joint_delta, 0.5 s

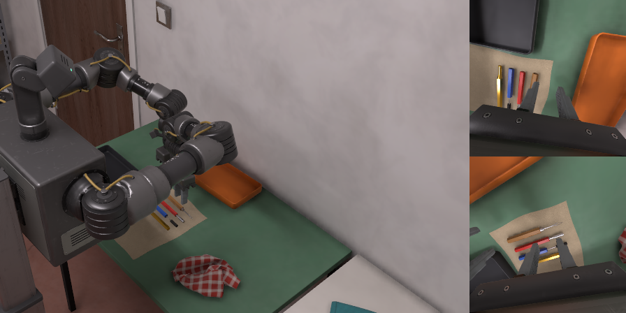R joints 90 -1 -111 85 -69 2 7, 497 -9 864, 0 0 -100, -18 -98 0, 34. L joints 91 9 -113 81 -68 5 70, 553 97 867, 0 0 -100, 100 -6 0, 34. Torso joints 754. Base. Camera -438 -1146 2182, 57 55 -61, 72 -69 5

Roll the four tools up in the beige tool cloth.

R496519508460491509851500 L500502502501499499500500 T499 B500500500
